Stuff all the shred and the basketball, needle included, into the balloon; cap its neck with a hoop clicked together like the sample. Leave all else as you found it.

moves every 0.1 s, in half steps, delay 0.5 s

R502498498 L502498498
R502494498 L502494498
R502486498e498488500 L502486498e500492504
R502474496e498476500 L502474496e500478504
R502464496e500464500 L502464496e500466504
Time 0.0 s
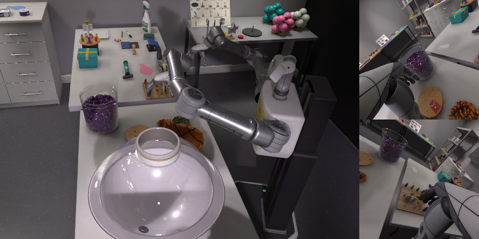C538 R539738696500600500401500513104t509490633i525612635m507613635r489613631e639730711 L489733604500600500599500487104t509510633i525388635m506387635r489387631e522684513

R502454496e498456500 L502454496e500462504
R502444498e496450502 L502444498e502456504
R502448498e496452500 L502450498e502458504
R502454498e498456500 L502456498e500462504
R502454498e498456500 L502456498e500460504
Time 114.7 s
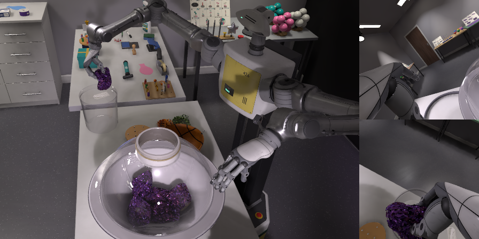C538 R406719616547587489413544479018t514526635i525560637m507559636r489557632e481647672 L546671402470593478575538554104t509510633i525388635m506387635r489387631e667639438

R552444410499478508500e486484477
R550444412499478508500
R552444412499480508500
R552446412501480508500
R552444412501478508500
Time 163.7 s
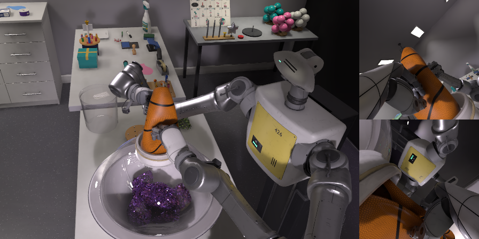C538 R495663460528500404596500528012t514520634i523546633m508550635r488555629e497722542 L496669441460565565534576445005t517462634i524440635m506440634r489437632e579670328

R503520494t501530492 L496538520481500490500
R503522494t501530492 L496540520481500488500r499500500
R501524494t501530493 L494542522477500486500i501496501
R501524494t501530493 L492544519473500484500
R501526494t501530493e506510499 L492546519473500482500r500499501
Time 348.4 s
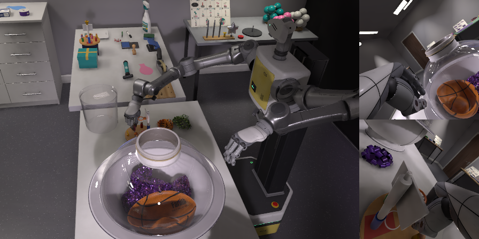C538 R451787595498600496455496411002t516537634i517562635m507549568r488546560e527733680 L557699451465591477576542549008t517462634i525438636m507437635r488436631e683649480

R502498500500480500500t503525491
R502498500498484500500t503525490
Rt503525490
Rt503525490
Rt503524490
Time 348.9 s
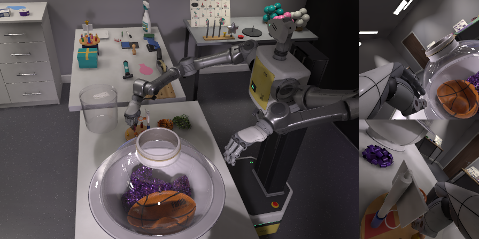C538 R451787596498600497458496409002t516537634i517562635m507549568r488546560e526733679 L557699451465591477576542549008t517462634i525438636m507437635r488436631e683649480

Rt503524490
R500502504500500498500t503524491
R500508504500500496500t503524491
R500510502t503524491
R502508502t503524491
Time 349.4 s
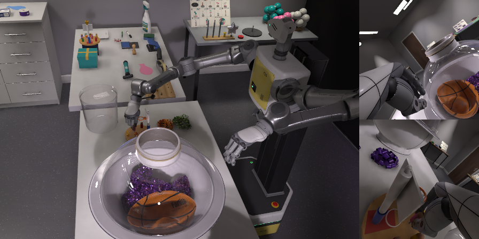C538 R451787595499600496465495407002t516537634i517562635m507549568r488546560e526732678 L557699451465591477576542549008t517462634i525438636m507437635r488436631e683649480

R502508502t503524491
R502508502t503525491
R502506502t503524491
Rt503525490
Rt503525490
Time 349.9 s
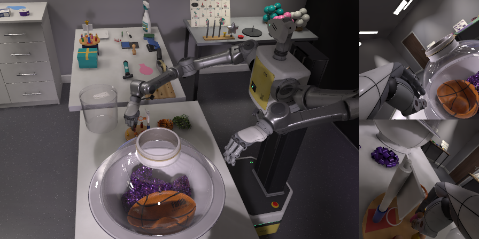C538 R451789596501600496465496407002t516537634i517562635m507549568r488546560e526732677 L557699451465591477576542549008t517462634i525438636m507437635r488436631e683649480

Rt503525490
Rt504529488i505473487
R502506502t505533485i506468484
R502514502t505534484i507468483
R502518502t505534484
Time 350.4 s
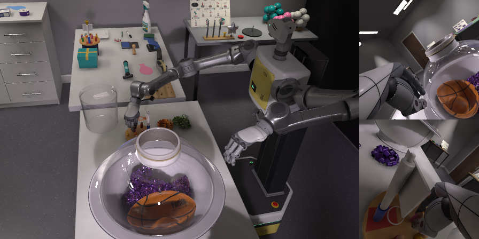C538 R451790596500600496465496407002t516537634i517562635m507549568r488546560e526733676 L557699451465591477576542549008t517462634i525438636m507437635r488436631e683649480

R502522502t505534484
R502526502t505534484
R502530504t504534484i507467482
R502530504t504534484
Rt504534484
Rt504534485
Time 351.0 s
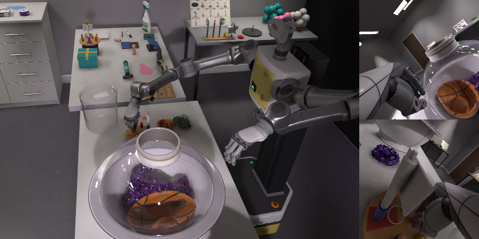C538 R451791596500600496465496407002t516537634i517562635m507549568r488546560e526734675 L558699451465591477576542549008t517462634i525438636m507437635r488436631e683649479

Rt504534485
R502526504t504534485
R502514504t504534485
R502502504t504534485
R502494504t504534485
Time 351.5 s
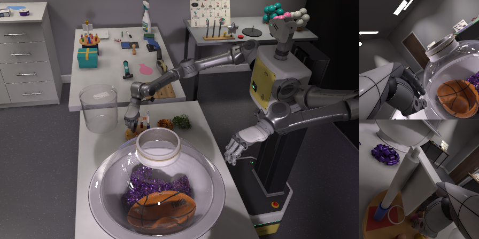C538 R451792595500600495465496407002t516537633i517561635m507549568r488546560e526734675 L558699451465591477576542549008t517462634i525438636m507437635r488436631e682649479

R502490504t504534484
R504490502t504534484
Rt504535484
Rt504535484
R502496502t504535484
Rt504531487i506471485
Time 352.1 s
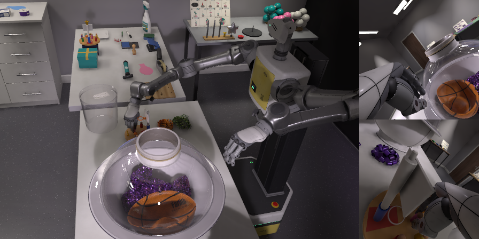C538 R451791596501600496464497407002t516536634i517561635m507549568r488546560e526733676 L557699451465591477576542549008t517462634i525438636m507437635r488436631e683649479

R502500502t501515495i502486495
R502502502t500499500i500501500
R502502502
R502500502
Rt500500499i500500499
Rt500499500i500501500
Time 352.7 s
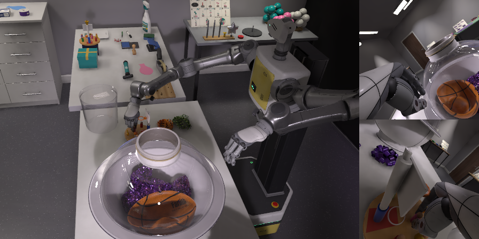C538 R451790596500600496465496407003t516536634i517562635m507549568r488546560e526733676 L557699451465591477576542549008t517462634i525438636m507437635r488436631e683649480

Rt499495500i499505500m500500502r500499502
Rt499493500i499510500m500501504r500499505
Rt499495500i499508500m500500505r501499506
Rm500498508r501499506
Rt500501500m500498509r501498507
R504468504t501504500i500497500
R503426506t501507499i501495499m500500503r500500502
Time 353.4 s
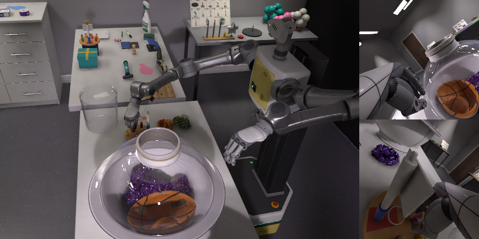C538 R451791596500600496465496407010t515531634i517566635m507549569r488546561e526733676 L557699451465591477576542549008t517462634i525438636m507437635r488436631e683649480

R506402523500506500500t500499500i500501500r500500501e489456539
R512408543500512500500t500500501i500499501
R518434570500518500500t500506499i500494499m500500499r499500500
R524462590500522498500t500499500i500501500m499500500
R527484603500526498500t500500501i500499500
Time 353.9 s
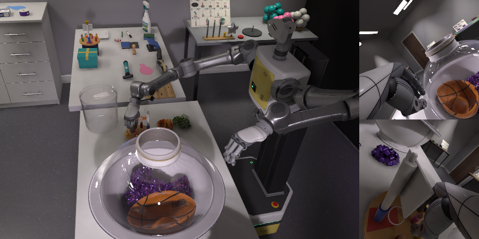C538 R451787596500600496465496407013t515530634i516572635m507547580r490543571e526731678 L557699451465591477576542549008t517462634i525438636m507437635r488436631e683649480

R527496605500526500500t499497501i499502501m500500501
R527500605500526500500r501500501
R527500605500528498500
R527500605500528498500
R529500605500526500500
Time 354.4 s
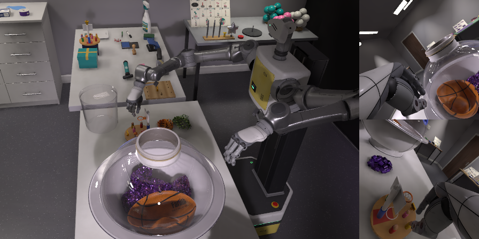C538 R455769611499600496451497413009t516533633i517569635m507547580r489544571e530726700 L557699451465591477576542549008t517462634i525438636m507437635r488436631e683649480

R529500603500526500500
R527500603500526498500e554482569
R525500603500528498500e555476565
R527500603500528500500
R527500603500526500500
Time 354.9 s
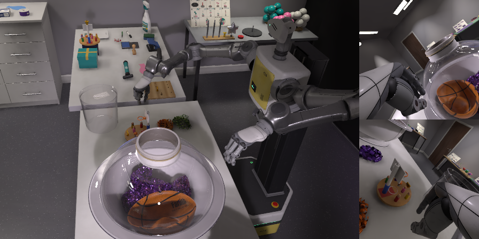C538 R462769639498600497431496428011t515531634i516570636m507547580r490544572e543726724 L557699451465591477576542549008t517462634i525438636m507437635r488436631e683649480

R527500603502526500500
R527500603502526500500
R527498603502526500500
R527500603500528500500
R527502601500528500500
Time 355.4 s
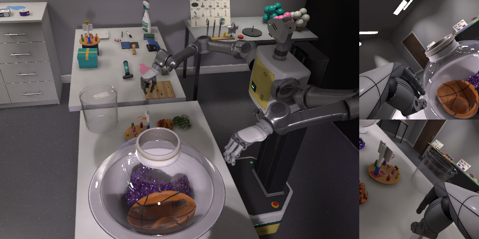C538 R469769665497600497415495447011t515531634i516570636m507547580r490544572e560721742 L557699451465591477576542549008t517462634i525438636m507437635r488436631e683649479

R523516582500522498500
R515536558502514498500
R507542531502508500500
R503532510
R502516500
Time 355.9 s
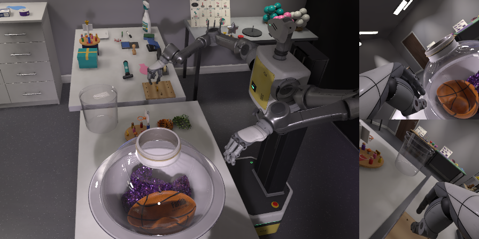C538 R476769693496600498405495469011t515531634i516570636m507547580r490544572e576711754 L557699451465591477576542549008t517462634i525438636m507437635r488436631e683649479

hold
hold
hold
R502498500
hold
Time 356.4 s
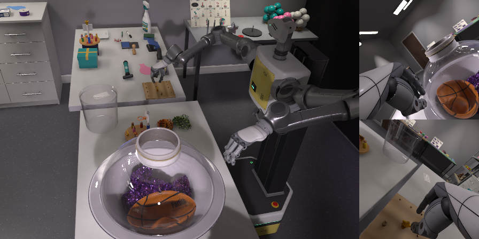C538 R479777703496600499402496478011t515531634i516570636m507547580r490544572e580714755 L557699451465591477576542549008t517462634i525438636m507437635r488436631e683649479

hold
R502498498
hold
R502498498
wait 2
R502520498500496500500
R500542498500492500500
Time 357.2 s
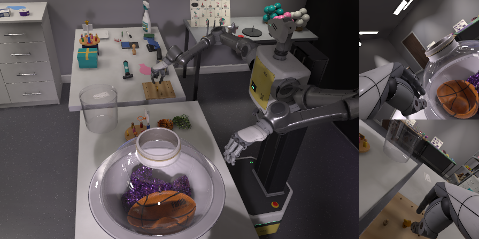C538 R479778703496600499402496478011t515531634i516570636m507547580r490544572e580714755 L557699451465591477576542549008t517462634i525438636m507437635r488436631e683649479

R500550500500492500500
R502544500
R502530500
R502518498
hold
hold
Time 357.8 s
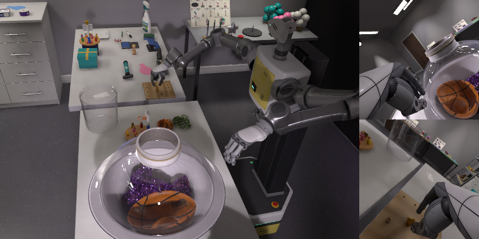C538 R479785702496600499404496474011t515531634i516570636m507547580r490544572e580718754 L557699451465591477576542549008t517462634i525438636m507437635r488436631e683649479

hold
Rt501504500i501496500
Rt501505500i501494500
Rt501505500
Rt501505500i501494500
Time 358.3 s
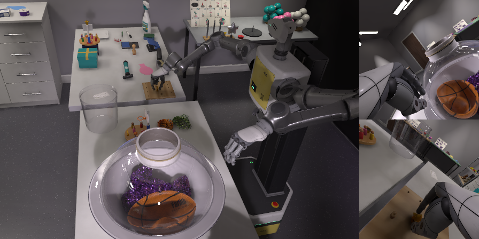C538 R479789702496600499404496474011t515531634i516570636m507547580r490544572e580722753 L557699451465591477576542549008t517462634i525438636m507437635r488436631e683649479

Rt501504500i501495500
Rt501504500i501494500
Rt500499500i500494500
Rt500505498i500495498r500500499
Rt502515495i502486494m500500497r500500497
Rt503526490i504480490
